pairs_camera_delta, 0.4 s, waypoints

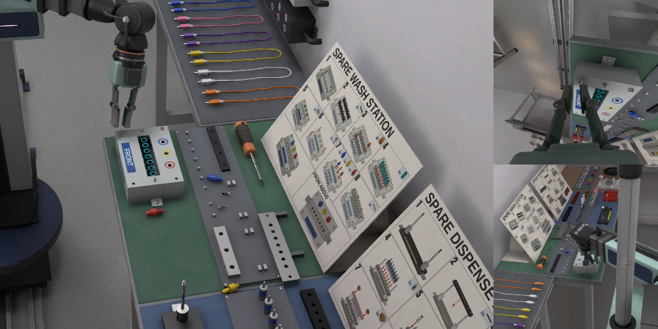R -281 -100 1666, -19 93 31, 89 3 46, 14. Base. Camera 1137, 9 -74 -66

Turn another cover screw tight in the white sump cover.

position x=+2 y=+1 z=+1 rotation rx=+24.9 ry=-7.6 rz=-11.2 | base forward=+0 left=+0 turn_left=+0.0
